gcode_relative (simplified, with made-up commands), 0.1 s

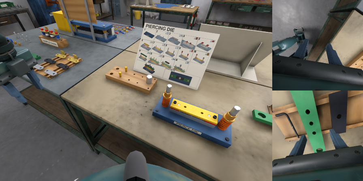R 373 -625 76, 1 4 -100, -87 49 1, 66. L 390 330 213, -1 0 -100, 96 -27 -1, 51. Base. Head 0 43. Camera 112 0 479, 73 0 -68, 0 -100 0

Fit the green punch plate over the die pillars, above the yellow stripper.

T1 G91 G1 X0.5 Y-7.5 Z-3.0 A-0.7 B0.2 C0.0 S65.9
